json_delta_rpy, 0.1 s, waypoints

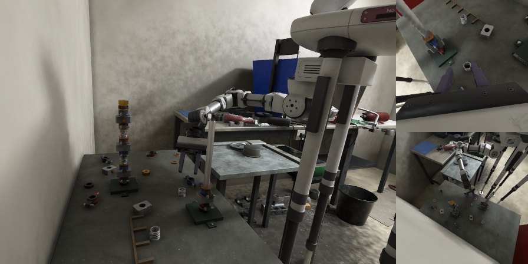R 402 439 847, -46 54 -70, 77 64 -1, 43. Base. Camera -127 906 1167, 70 -67 -25, -67 -74 8

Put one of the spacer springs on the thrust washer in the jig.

{"arm": {"position": {"x": 12.7, "y": 3.1, "z": -27.6}, "rotation": {"roll": -0.3, "pitch": -0.6, "yaw": 0.1}}, "base": {"forward": 0.2, "left": 0.0, "turn_left": 0.0}}
